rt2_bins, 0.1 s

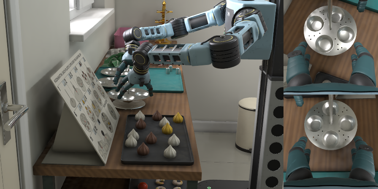R 537 48 82, 0 58 -82, 100 0 0, 112, tips 19 -66 131, 19 66 132, -19 66 131, -19 -66 131. L 508 207 82, 20 -54 -82, -94 -34 0, 112, tips 19 66 131, 19 -66 131, -19 -66 131, -19 66 131. Base. Camera 407 1781 564, 4 -95 -30, -100 -5 1

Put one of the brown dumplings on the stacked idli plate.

0 128 127 131 128 128 128 0 128 128 128 128 128 128 128 128 128 128 128 128 128 129 130 128 128 128 0 128 128 128 128 128 128 128 128 128 128 128 128 128 128 128
